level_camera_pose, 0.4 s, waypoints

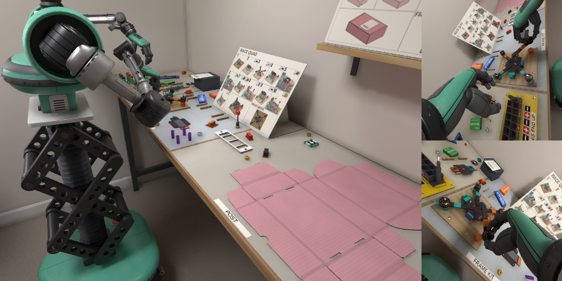R -273 391 1196, -2 100 0, 73 1 68, 23, tips 15 27 124, 23 65 126, 6 64 125, -10 43 56, -22 42 51. L -353 310 1452, 0 100 0, -93 0 37, 44, tips 15 -17 124, 24 -76 125, 6 -76 125, -10 -40 66, -21 -39 59. Base. Camera 494, 0 47 88, 100 1 0
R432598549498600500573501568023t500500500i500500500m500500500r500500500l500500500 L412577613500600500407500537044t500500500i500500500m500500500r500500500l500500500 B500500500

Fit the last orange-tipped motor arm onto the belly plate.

R432599549498600500573501568008t501510498i499496499m500496499l501499501 Lt500501500
